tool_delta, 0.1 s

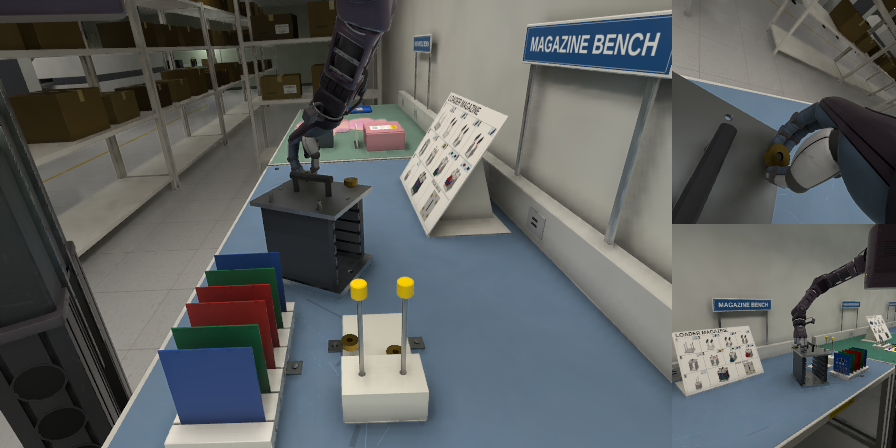R -73 231 739, 0 100 0, -75 0 66, 20, tips 11 22 104, 20 55 105, 6 55 105, -9 36 47, -18 35 42. Base. Camera 415, -2 43 90, 100 6 0

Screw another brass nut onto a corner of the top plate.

R500500501501500533485t503513497i499494498m500495498r500500500l500500500
